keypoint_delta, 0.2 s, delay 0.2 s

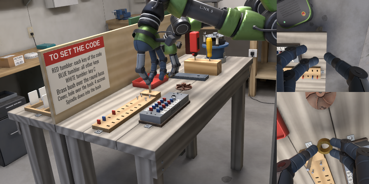R 98 384 1275, -4 100 -2, 70 2 -71, 22, tips 0 -18 145, 12 22 146, -12 20 146. L 10 258 814, 0 100 0, -63 0 -78, 20, tips 0 11 145, 12 -38 147, -12 -15 147. Base. Camera 490, -3 34 94, 100 10 0

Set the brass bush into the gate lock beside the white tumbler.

R506503384500499468489499504t500507498i500494499m500493498 L500500500t500501500i500500500m500500500 B500500500
